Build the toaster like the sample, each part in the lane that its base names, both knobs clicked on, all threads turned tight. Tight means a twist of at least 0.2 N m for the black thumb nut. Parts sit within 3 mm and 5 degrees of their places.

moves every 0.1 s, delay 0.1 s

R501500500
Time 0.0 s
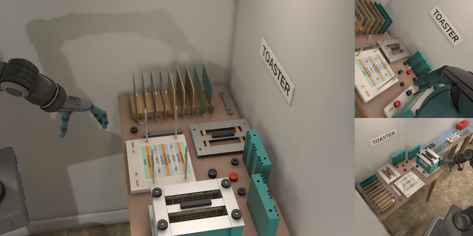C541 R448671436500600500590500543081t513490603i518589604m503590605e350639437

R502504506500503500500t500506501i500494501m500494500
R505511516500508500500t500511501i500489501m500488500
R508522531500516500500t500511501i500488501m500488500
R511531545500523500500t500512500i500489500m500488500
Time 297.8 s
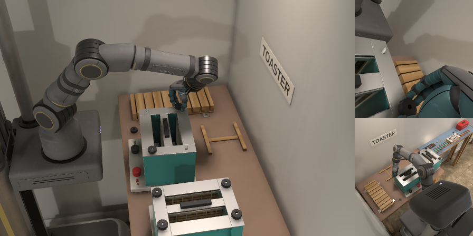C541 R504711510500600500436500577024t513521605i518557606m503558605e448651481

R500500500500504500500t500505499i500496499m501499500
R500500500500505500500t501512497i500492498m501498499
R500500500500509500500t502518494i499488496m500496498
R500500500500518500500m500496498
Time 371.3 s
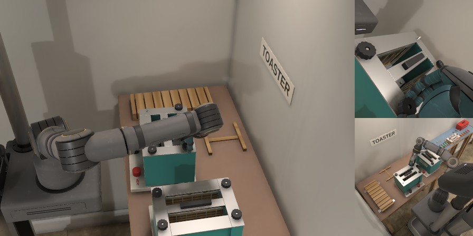C541 R511712464500600500467500594022t513522605i518557605m503556605e449670416

R500499500500510500500t501510497i499495498m501498499
R500500500500518500500t501515495i499491497m500496498
R500500500499536500500t502515495
R501499500500553500500t502516495i499489497m500494498
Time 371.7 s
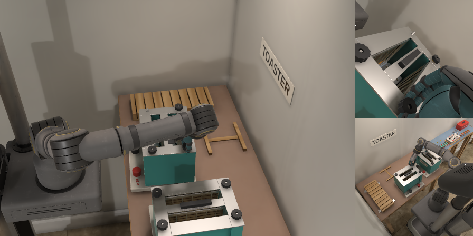C541 R511712464500600500486500599019t513524604i518556605m503555605e444668415

R501499500500566500500
R501499500500571499500
R501498500500572499500t502517494i500488496
R501498500500572499500
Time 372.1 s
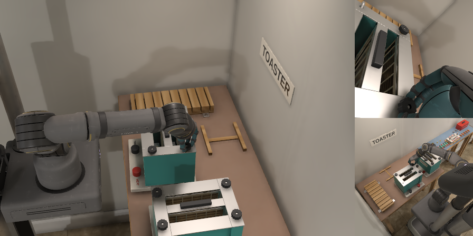C541 R511711464500600499560501580018t513524604i518556605m503554605e424652421

R501498500501569499500
R501500500501565499500
R501501500501562500500
R501501500500560500500
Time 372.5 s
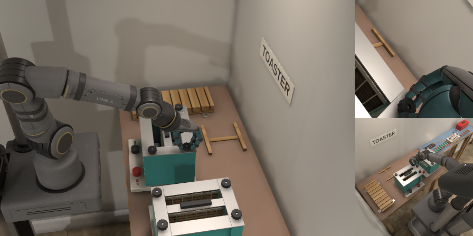C541 R511711465500600499599500514018t513525604i519555605m503554605e412639448

R501500500500560500500
R501500499500564500500
R502500499500568499500
R502499499500572498500
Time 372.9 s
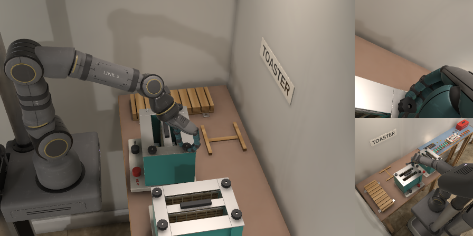C541 R511712465498600500583501445018t513525604i519555605m503554605e417638459

R501499499499573498500
R501499499499573499500
R501500500500573500500e554518533
R501500500500573500500
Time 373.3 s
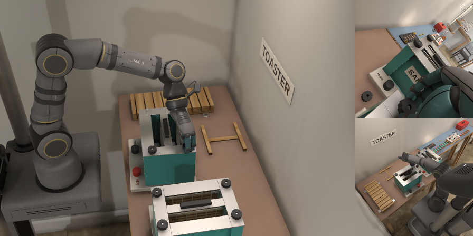C541 R511712465499600500514500401018t512524604i519554605m503554604e433641470

R500499500500568500500
R500499500499547500500
R500499500500524500500
hold
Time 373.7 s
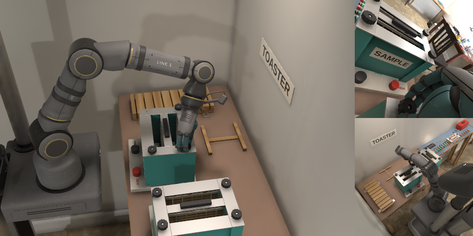C541 R512712465499600499454499411018t512524604i519555605m503554605e446648477

Rt504518494i498490497
hold
R500499500500500500500t504517495
Rt501508498i500495498m500498499
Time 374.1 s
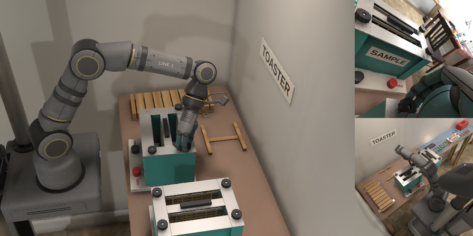C541 R511712465499600500453500412018t514524604i518556605m503554605e446648477

R500499499500498500500t499500500i501499500m500501500
R500499499500495500500t499499500i501500500
R500499499500491500500t499498500i500501500m500502500
R500499499500476500500t499498500i500502500m500502500
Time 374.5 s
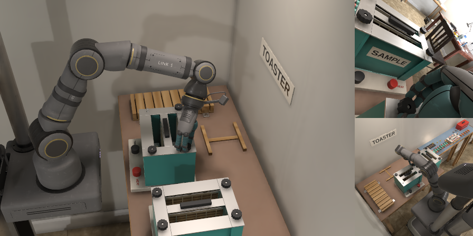C541 R511712465499600500457499410022t513522604i519557605m503555605e445647476

R500498499500455500500t499497500i500503500m500504500
R500498500501437500500t499495500i500504500m500505500
R500498500501429500500i499503500m500505500
R500499500500426500500t500497500i499502500
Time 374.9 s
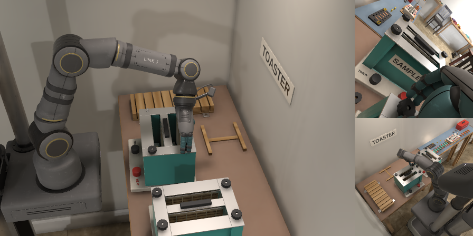C541 R512711465499600500517500401030t512518604i519561605m503560605e432641470

R500500500500426500500
R500500500500426500500i500501500
R500500500501426500500
R500499499501429499500e470502465
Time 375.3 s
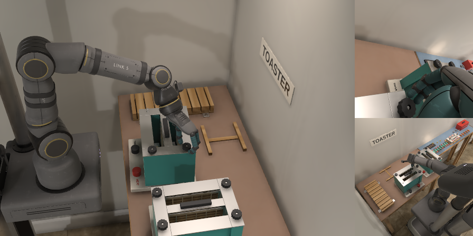C541 R511711465498600500586501449033t513517604i518562605m503562605e416638458

R501499499501433499500
R502498498500437499500e496509453
R502498498500436499500
R502499498500433499500e520528424
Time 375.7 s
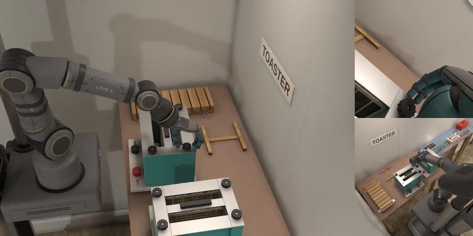C541 R511710465500600500597500523033t513517604i518562605m503562605e413641444

R501501499500429500500
R501504499500426501500
R501505500500425501500
R501504500500425501500
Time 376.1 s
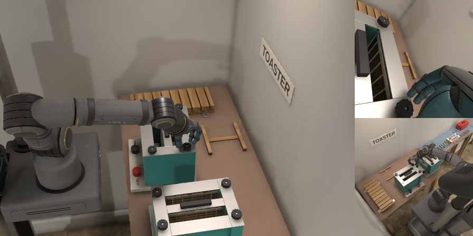C541 R511710464500600500548500588033t513517604i518562605m503562605e427655419

R501504500500425500500
R500503500500429500500
R500502500500450500500
R500500500500473500500
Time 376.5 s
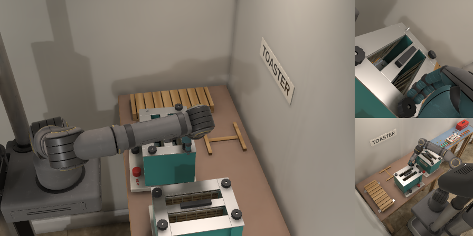C541 R512712464500600500470500595033t513517604i518562605m503562605e448670416

hold
hold
hold
hold
R500500500500502500500t500505500i500496500m500496500
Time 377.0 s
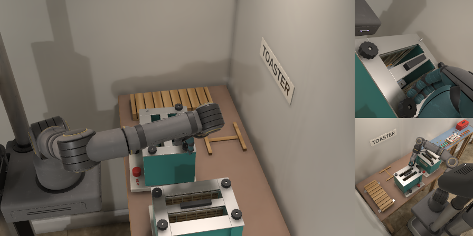C541 R511712464500600500462500593033t513517604i518562605m503562605e450671417

R501500501500503500500
R501500501500504500500i500496500m500496500
R500499500499504500500t500504500i500496500m500496500
R500500500500504500500i500496500m500496500
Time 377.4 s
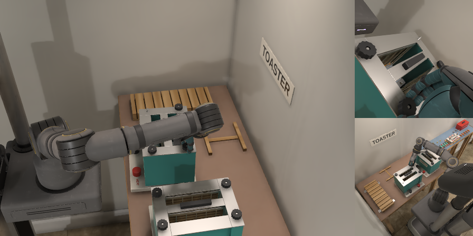C541 R512712464500600500466500594024t513522604i518558605m503557605e450670417

R500500500500505500500t500503500i500498500
R500500500500509500500t501505499i500497499m501500500
R500499500500517500500t501512497i499493498m500498499
R500499500500536500500t502518494i499489496m500496498
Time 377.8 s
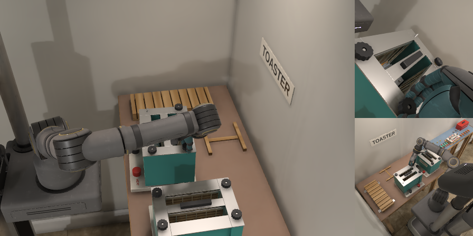C541 R511712464500600500476500597020t512523604i518556605m504556605e447669416

R500499500500554499500
R500499500500567499500t503517495i499488497m500494499
R500499500500571499500
R501498500500572500500
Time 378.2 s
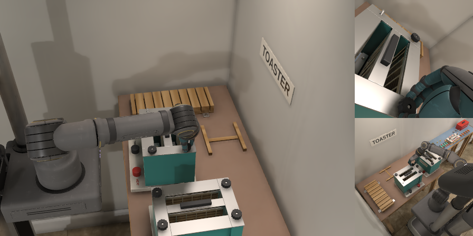C541 R511712464500600499543501590018t512524604i518556605m503554605e428657417

R501498500501572499500m501495498
R501499500501569499500
R501500500500565499500
R501501500500561500500t503515495i500489497m500496498
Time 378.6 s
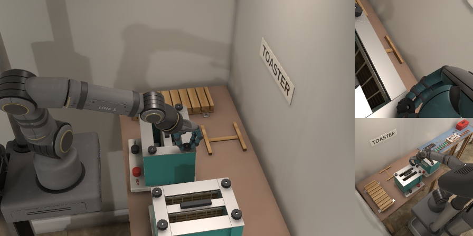C541 R511711464500600499595500531019t512524604i517556605m504554605e413641442

R501501500501560500500i500490497
R501501500501560500500t502514496
R501500500501564499500
R501500500500569499500t503515495i499489496
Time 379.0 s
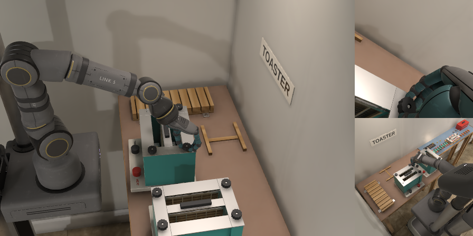C541 R511712464499600500593501463018t512524604i518556605m503554604e414638457

R501499500499572499500t503516494i499488496
R501499500499573499500t503517494
R501499500499574499500
R501499500500574499500e554518533
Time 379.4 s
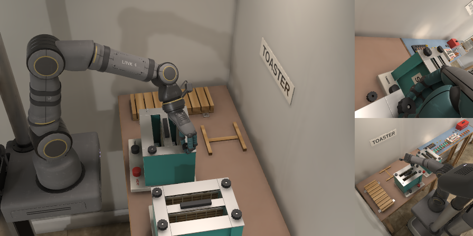C541 R511712465500600500534500406018t512524604i518555605m503554604e429640467

R501500500500574499500
R501499500500568500500
R501499500500547500500
hold
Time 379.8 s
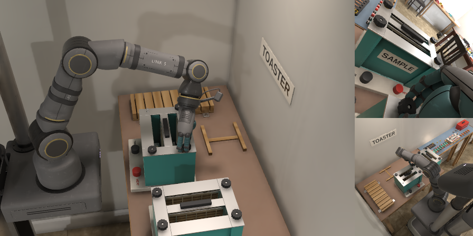C541 R511712465500600499458499409018t511524604i518555605m503554604e445647476

R500499500
Rt505518495
Rt505512497i499493498m500498499
hold
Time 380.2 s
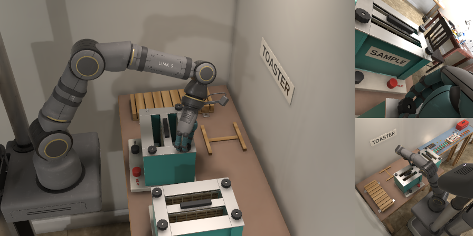C541 R511712465500600499453500412018t512524604i518555605m503554604e446648477

Rt502506499i500496499m500499500
R501499499500498500500t499500500i500499500m501500500
R501499499500495500500t498499500i500501500m500501500
R501499500500491500500t499499500i500501500m500502500
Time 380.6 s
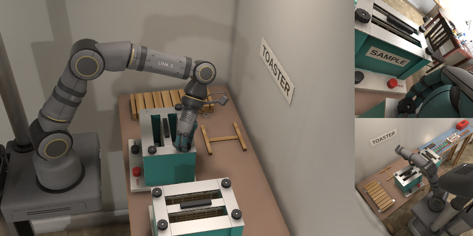C541 R511712465500600499454500411021t512522604i518557605m503555605e446648477

R500499500500476500500t499498500i500502500m500502500
R500499499500456500500t500497500i500503500m500503500
R500498499500438500500t500495500i500505500m500505500
R500498499500429500500t501496500i500503500m500505500
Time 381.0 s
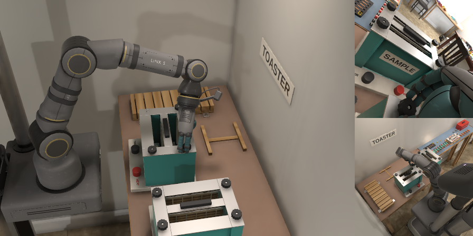C541 R512712465500600500494500400027t511520604i518560605m503558605e437643473

R500499500500426500500
R500500500500425501500
R500500500500425501500
R500500500500426500500
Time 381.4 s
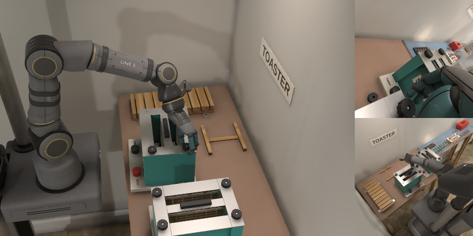C541 R511712465499600500573501432032t512517604i518562605m503562605e420638461

R500499500500429499500e469502466
R501498499500434499500
R502498499500437499500
R502498498500436500500e508515440
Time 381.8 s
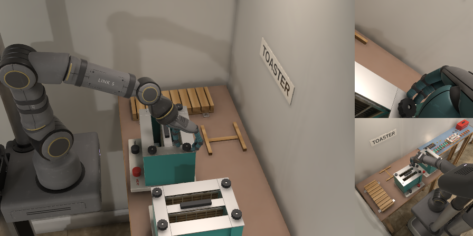C541 R511711465499600499600501504032t512517604i518562605m503562605e412639449

R502499498500432500500
R501501498500428500500
R501505499500426501500
R501505500500426501500
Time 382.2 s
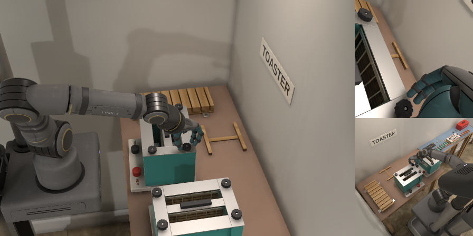C541 R511710464500600500566500575032t512517604i518562605m503562605e421650424

R501504500500425501500
R501503500500425500500
R500503500500429500500
R500503500500450500500
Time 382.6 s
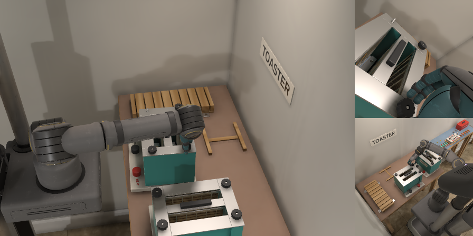C541 R511712464500600500486500599032t512517604i518562605m503562605e444667415

R500501500499473500500
R500499500499491500500
hold
hold
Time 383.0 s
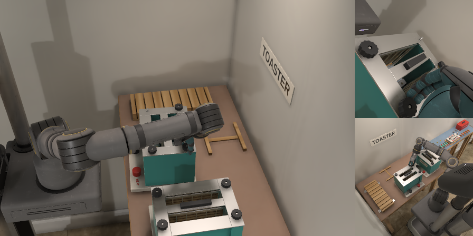C541 R511712464500600500463500593032t512517604i518562605m503562605e450670417

hold
R500499500500502500500t500506500i499495500m500496500
R500499500500503500500
R500500500500504500500i500495500m500496501
R500500500500504500500t500504500i500495500m500496501
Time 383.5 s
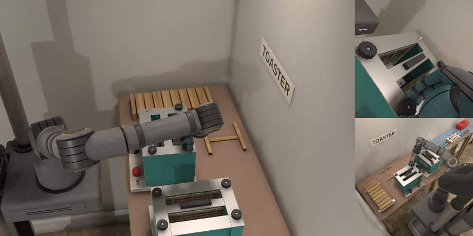C541 R511712464500600500465500594024t512522604i518557605m503558605e449670417

R500500500501504500500t500499500i500499500m500495500
R500500500500505500500t501504499i500497499m500499499
R500500500500509500500t501510497i500494498m500499498
R501500500500517500500t502514496i500492497
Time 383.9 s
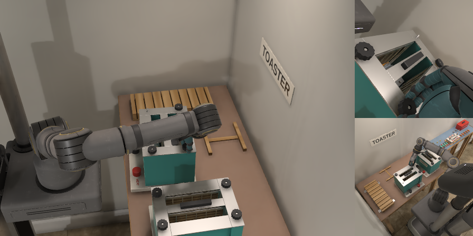C541 R511712464500600500471500596020t512523604i518556605m503556605e448669416

R500499500500534500500m500498499
R500499500500550500500i499492498
R500499500500562500500i499491498m500497500
R501500500501562500500
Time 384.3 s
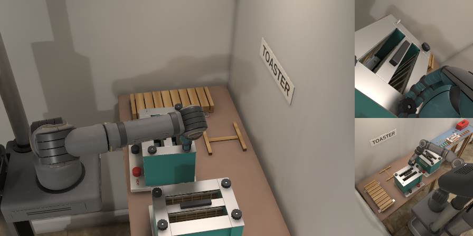C541 R511712464500600499520501598019t512524604i518556605m503555604e435662415

R501500500501545500500t502512496i499490497
R501500500501524500500t502514496i499489497m501497499
Rt502512497i499491498m501498499
R501500500500502500500
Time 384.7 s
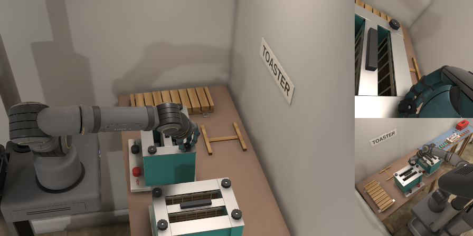C541 R511712464500600500556500583019t512524604i518555605m504555605e425654420

Rm500498499
R501500500
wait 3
R502500500
hold
hold
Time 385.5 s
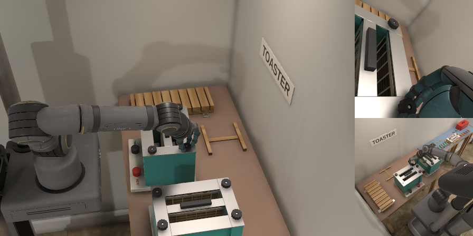C541 R511712464500600500557500582019t512524604i518555606m503555604e425654420

Rt503514496i499490497
Rt503516495i499489496m500497499
Rt503518494i499488496
hold
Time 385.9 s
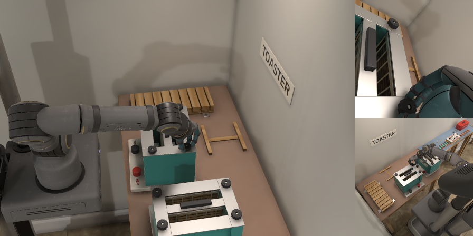C541 R511712464500600500557500582018t513524604i518555605m503554604e425654420

R501500500500499500500t501509498i499494499m500499500
R501499500500498500500t500499500i500500501m500501500
R501499500500495500500i500501500
R501500500500491500500t500498500i500501500m500502500
R501500500500482500500t500498500i500502499m500503500
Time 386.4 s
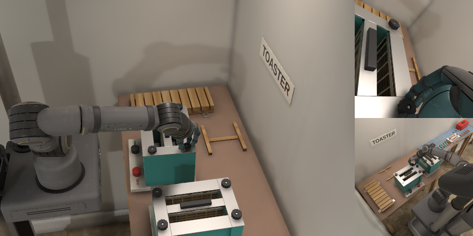C541 R511712465500600500554500584022t513522604i518556606m503555604e426655419

R501499500500468500500t500498500i500503500m500503500
R501499500500457500500t500495500i500506499m500504500
R501501499500450500500t500496500i500504500m500504501
R500502500500457500500
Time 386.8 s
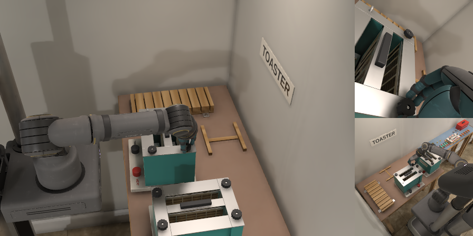C541 R512711464500600500520500598029t513519604i518561605m503559604e437663415

R500501500500473500500i499501500
Rm500501500
hold
R500500500
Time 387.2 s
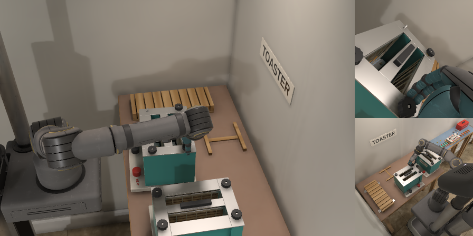C541 R512712464500600500488500599033t513517604i518562605m503562605e443667415

hold
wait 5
R499500501500501500500t500505500i500495500m500495500
R499500501500503500500
Rm500495500
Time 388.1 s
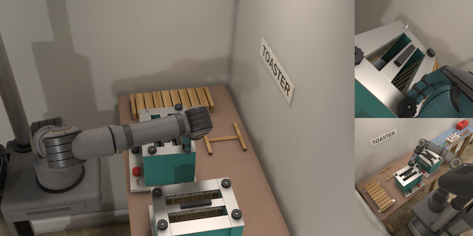C541 R511712464500600500490500599027t513520604i517559605m503558605e443667415

R500499500500503500500t500504500i500495500m500495500
R501499500500504500500t500504500
R501499500500505500500t500500499i501500500m501500500
R500500500500510500500t500507498i500497499m500499499
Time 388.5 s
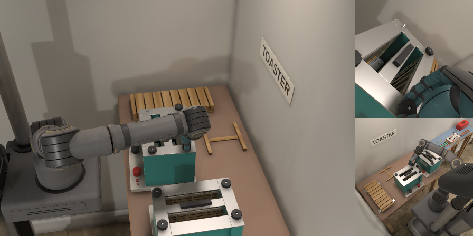C541 R511712465500600500494500600022t513522605i518556605m503555606e442666414

R500500500500518500500t501514496i500492497m500496498
R500500500500537500500t502518495i499489497m500494498
R500499500500556500500t502514496i499492497m500495498
R500498500500569500500t502511497i499493498m500496499
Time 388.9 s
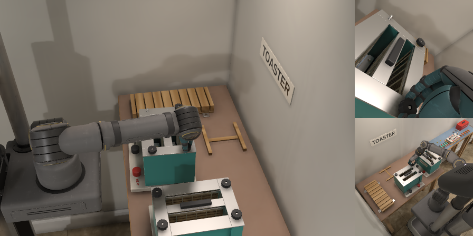C541 R511712464500600500530500595018t513524604i518555605m503555605e432660416

R500499500500571500500
R501500500500551500500t502512497i500491498
R501501500500528500500t502514496i500489497m501494498
R501500499t502516495i499488496m501493497
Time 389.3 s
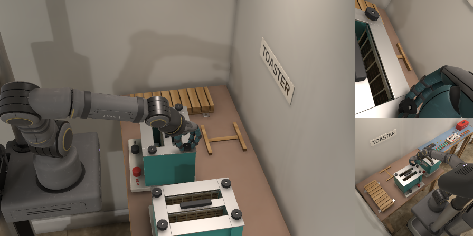C541 R511712465500600500582500558018t512524604i518555605m503555605e418646431

hold
hold
Ri499489497m500494498
Rt503517495
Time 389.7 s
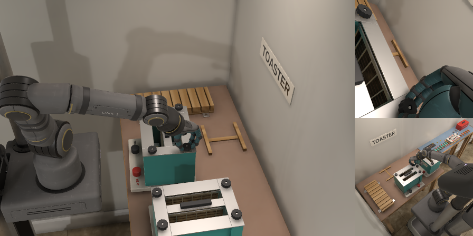C541 R511712465500600500582500557018t512524604i518555605m504554605e417645431

R500499499500503500500t504523491i499485495m500492497
R500499499500507500500t503524491i499484494
R500499499500515500500t503525490i499482493m501490496
R501499499500523500500
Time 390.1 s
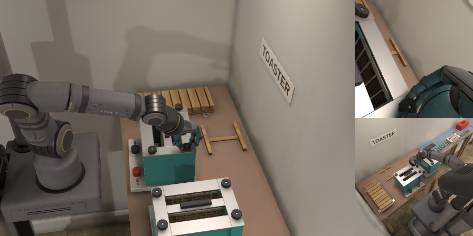C541 R511712465500600500586500551017t514525604i517555605m503554605e416644434

R501499499500529500500
R500500499500531500500
R500500499500525500500
R500500499500515500500
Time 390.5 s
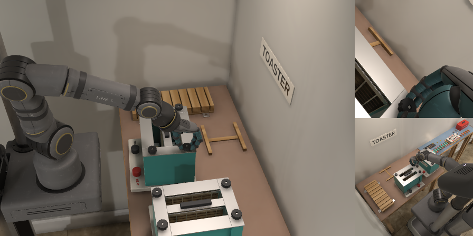C541 R511712465500600500598500520017t514525604i517555605m504554605e413640446

hold
hold
Rt501524490
hold
hold
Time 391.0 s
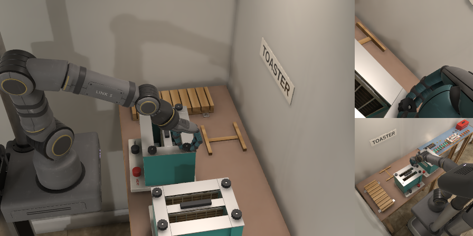C541 R511712465500600500599500515017t514525604i517555605m504554605e412640448

R500500499500504500500
R500500499500509500500
R500500499500518500500
R500500498500525500500
R500500498500530500500
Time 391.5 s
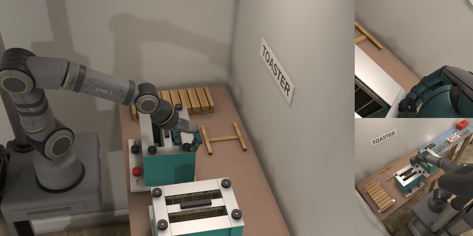C541 R511712465500600500600500502017t514525604i517555605m504554605e412639451

R499499498500531500500
R499499498500523500500
hold
hold
